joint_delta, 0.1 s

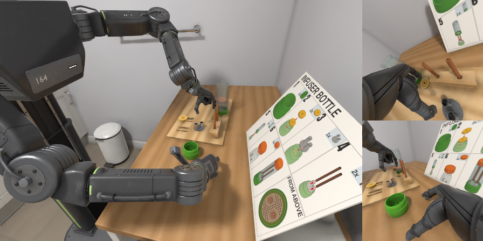R joints 37 12 -31 52 83 -64 -22, 550 -26 36, -43 57 -70, 80 60 0, 81, tips 13 -8 104, 20 86 105, 5 86 105, -8 34 55, -18 33 50. L joints 89 40 -122 101 43 -71 118, 543 234 89, 0 0 -100, -79 -61 0, 46, tips 13 0 102, 12 -81 104, 6 -36 62, -8 -33 55, -18 -33 50. Torso joints 784. Base. Camera 621 -419 471, -24 80 -55, 97 23 -8

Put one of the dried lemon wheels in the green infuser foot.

Rt500500500i500500500m500500500r500500500l500500500 L504514500464504543453501t500501501i500500500m500500500r500500500l500500500
